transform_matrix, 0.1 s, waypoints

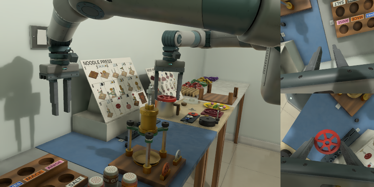R 503 -168 206, 0 0 -100, 87 50 0, 89. L 753 227 193, 0 0 -100, 12 99 0, 38. Base. Camera 151 808 449, 44 -87 -22, -89 -46 5
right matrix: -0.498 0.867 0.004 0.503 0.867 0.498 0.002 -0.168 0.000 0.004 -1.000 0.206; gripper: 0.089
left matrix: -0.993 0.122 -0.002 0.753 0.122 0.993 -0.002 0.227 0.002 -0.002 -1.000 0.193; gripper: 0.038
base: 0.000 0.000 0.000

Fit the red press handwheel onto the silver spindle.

right matrix: -0.466 0.885 0.002 0.492 0.885 0.466 -0.001 -0.086 -0.002 0.001 -1.000 0.260; gripper: 0.070
left matrix: -0.992 0.124 -0.002 0.753 0.124 0.992 -0.002 0.227 0.002 -0.002 -1.000 0.194
base: -0.001 0.000 0.000
